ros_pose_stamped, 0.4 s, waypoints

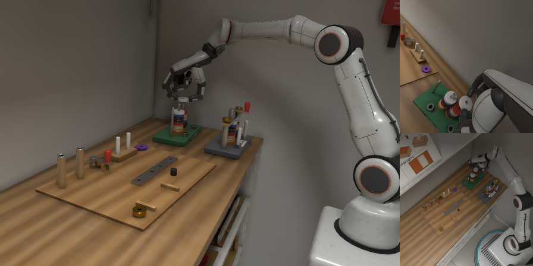R 735 -161 989, -1 0 -100, 93 37 -1, 21, tips 24 38 154, 24 96 156, 9 64 89, -14 61 79, -31 60 72. Base. Camera 168 930 1276, 39 -87 -31, -90 -43 9
pose: {position: {x: 0.7348, y: -0.1614, z: 0.9889}, orientation: {x: -0.562, y: -0.827, z: 0.001, w: 0.003}}
gripper: {position: 0.0212}
thumb: {thumb_x: 0.0237, thumb_y: 0.0376, thumb_z: 0.1542}
index: {index_x: 0.0240, index_y: 0.0958, index_z: 0.1558}
middle: {middle_x: 0.0092, middle_y: 0.0644, middle_z: 0.0889}
ring: {ring_x: -0.0141, ring_y: 0.0614, ring_z: 0.0794}
little: {little_x: -0.0313, little_y: 0.0596, little_z: 0.0722}
base: {forward: 0.0000, left: 0.0000, turn_left: 0.000}

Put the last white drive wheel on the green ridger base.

pose: {position: {x: 0.7348, y: -0.1615, z: 0.9640}, orientation: {x: -0.563, y: -0.827, z: 0.001, w: 0.003}}
gripper: {position: 0.0062}
thumb: {thumb_x: 0.0238, thumb_y: 0.0407, thumb_z: 0.1533}
index: {index_x: 0.0243, index_y: 0.0911, index_z: 0.1542}
middle: {middle_x: 0.0093, middle_y: 0.0638, middle_z: 0.0892}
ring: {ring_x: -0.0143, ring_y: 0.0611, ring_z: 0.0794}
little: {little_x: -0.0308, little_y: 0.0595, little_z: 0.0723}
base: {forward: 0.0000, left: 0.0001, turn_left: 0.000}
